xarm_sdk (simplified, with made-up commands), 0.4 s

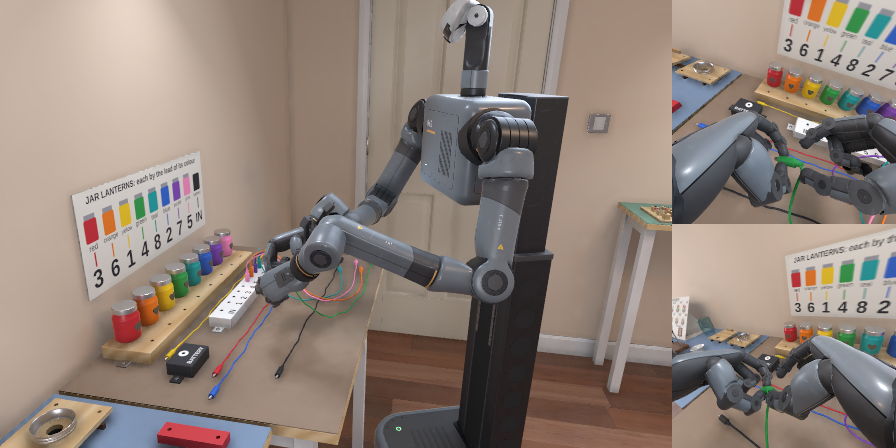R 543 108 153, 19 68 -71, 98 -20 7, 12, tips 24 27 124, 25 67 124, 6 44 75, -13 40 66. L 550 141 125, -9 -70 -71, -95 -15 26, 0, tips 14 -35 107, 25 -55 109, 6 -45 64, -14 -43 57. Base. Camera 597 1140 617, -17 -93 -31, -98 17 1
right.set_servo_cartesian([542.7, 108.4, 153.5, 174.4, -44.8, 82.6])
right.set_gripper_position(104)
right.move_thumb(23.9, 27.1, 123.9)
right.move_index(25.3, 66.8, 124.2)
right.move_middle(5.6, 44.0, 74.6)
right.move_ring(-13.1, 40.3, 66.3)
left.set_servo_cartesian([550.5, 141.1, 125.1, 159.6, -41.0, -67.6])
left.set_gripper_position(0)
left.move_thumb(14.3, -35.1, 106.8)
left.move_index(24.7, -55.4, 108.7)
left.move_middle(5.6, -44.8, 63.5)
left.move_ring(-13.6, -43.2, 56.7)
base.move(0.0, 0.0, 0.0)

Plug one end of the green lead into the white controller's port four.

right.set_servo_cartesian([542.1, 110.0, 151.6, 172.6, -44.6, 82.5])
right.set_gripper_position(120)
right.move_thumb(24.1, 25.8, 124.3)
right.move_index(25.3, 66.9, 124.2)
right.move_middle(5.6, 43.9, 74.6)
right.move_ring(-13.1, 40.3, 66.4)
left.set_servo_cartesian([550.0, 140.2, 125.9, 159.9, -40.9, -67.8])
left.move_thumb(18.4, -41.7, 104.1)
left.move_index(23.8, -48.7, 104.6)
left.move_middle(5.6, -44.3, 63.8)
left.move_ring(-13.5, -43.3, 56.7)
base.move(0.1, 0.0, 0.0)
